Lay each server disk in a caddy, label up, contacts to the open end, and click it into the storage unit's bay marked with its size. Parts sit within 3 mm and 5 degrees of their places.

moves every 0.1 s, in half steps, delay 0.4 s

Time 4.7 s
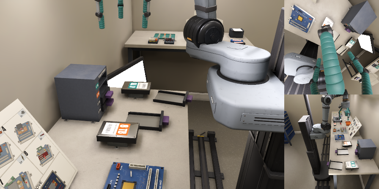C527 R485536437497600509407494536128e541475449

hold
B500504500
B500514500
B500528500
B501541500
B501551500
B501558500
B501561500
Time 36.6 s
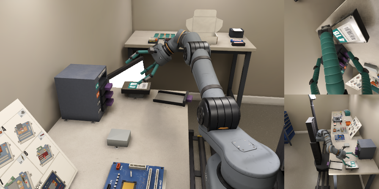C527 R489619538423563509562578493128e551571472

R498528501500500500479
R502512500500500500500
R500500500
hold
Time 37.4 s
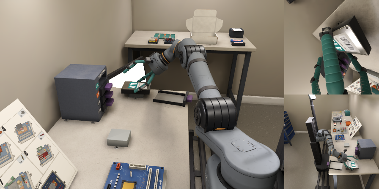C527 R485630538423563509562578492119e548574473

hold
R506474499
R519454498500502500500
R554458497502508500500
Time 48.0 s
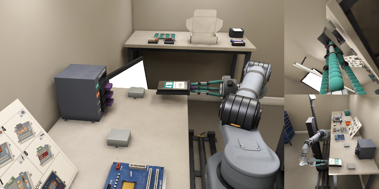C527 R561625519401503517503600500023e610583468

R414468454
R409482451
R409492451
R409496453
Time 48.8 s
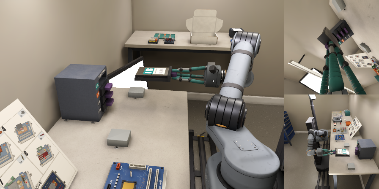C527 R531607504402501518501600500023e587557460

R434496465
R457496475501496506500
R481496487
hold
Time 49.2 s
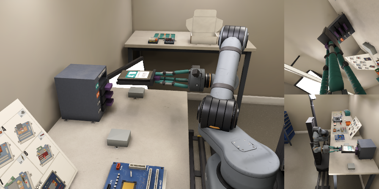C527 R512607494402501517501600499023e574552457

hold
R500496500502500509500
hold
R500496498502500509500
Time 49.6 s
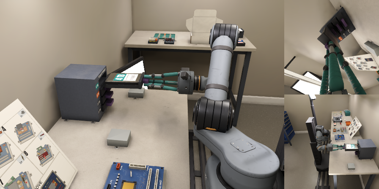C527 R504607490401501516501600499023e570551457

R502494499
hold
hold
hold
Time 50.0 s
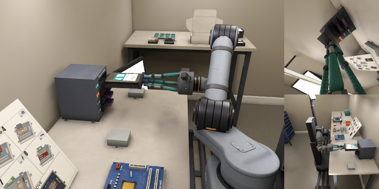C527 R504607490401499516499600500023e570552457

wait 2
R491496496500500508500
R481496495500498510500
R477496494
R482496500
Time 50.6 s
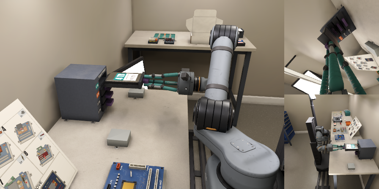C527 R504607490401499516499600500023e570553458

R485496501
R485494501502500507500
R484496500
R485496503
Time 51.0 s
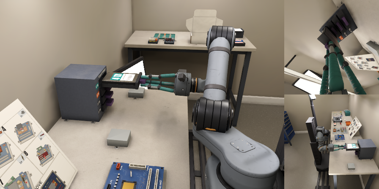C527 R500607489401497515497600499023e567554458

hold
R498494500501500506500
hold
hold
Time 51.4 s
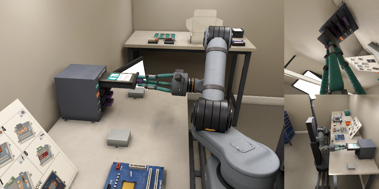C527 R496607490401497515497600500023e565554459

hold
hold
R502492499
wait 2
R500494498
hold
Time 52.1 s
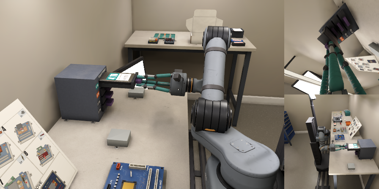C527 R496607490401497515497600499023e564554459

hold
R481496502
R460498505
R438500508
R430498510
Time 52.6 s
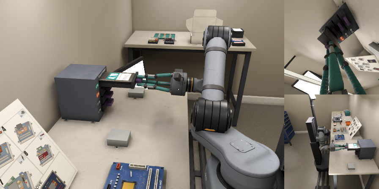C527 R496607490401497515497600499023e564553458

R425498511
R425498511
R427498511
R430500510
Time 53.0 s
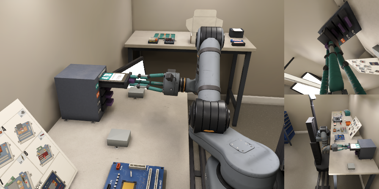C527 R485608491401497515497600499023e555554459

R441500506
R453500505
R468500505
R477502503
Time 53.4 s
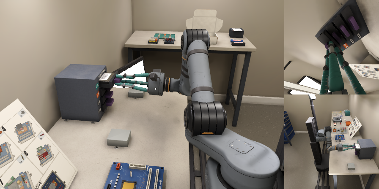C527 R469608494401496515496600499023e543557459

R479502501
R477502503
R470502503
R466502504
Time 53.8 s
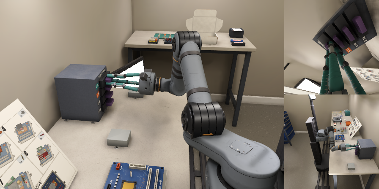C527 R462608495401495515495600500023e537558458

R464502504
hold
hold
R477502503
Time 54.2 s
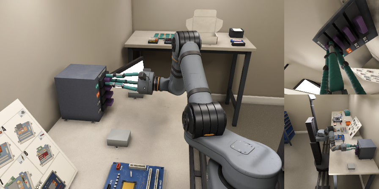C527 R462608495401497515497600499023e536558458

R485502501
R496502499
R503502497
R503502497
hold
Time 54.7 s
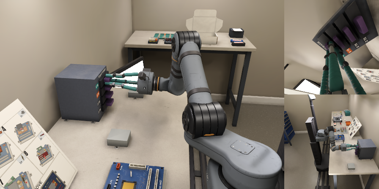C527 R461608495401497515496600499023e537558458

hold
R503504497500500500515
R500504498
hold
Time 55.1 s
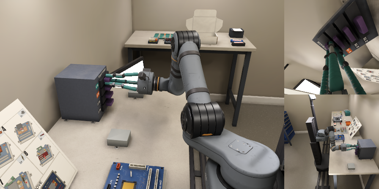C527 R461608495401496515496600499023e537557457

R502502500
R519500496e517496508
R541500493500500500508e533492510
R562498492
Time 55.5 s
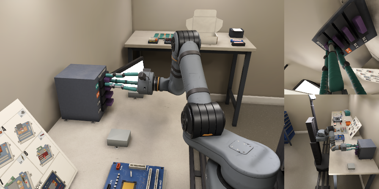C527 R461608495401497515497600499038e537557457

R572496491500500498516
R568494490499500496500
R560490490499498494521
R547488493499498487500
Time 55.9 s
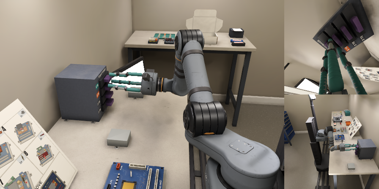C527 R469608494401497516497600499046e543556459

R536484494498500483517
R530482495498500481500
R528482495498498481520
R530484497496498481500
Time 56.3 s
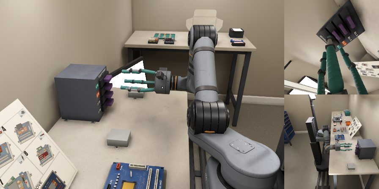C527 R482606492401503516502600499071e553550456

R530484497496500481516
R528482496498500483500
R526484496498498483513
R521488499499498487500
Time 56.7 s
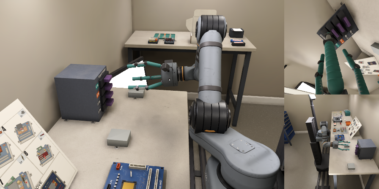C527 R489602491403517515517599497094e556541446

R515492499500500492500
R507496498
hold
hold
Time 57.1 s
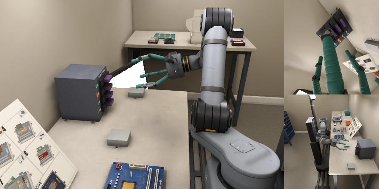C527 R494599490405529514528596496110e557535439

hold
hold
R498500500
R498502501
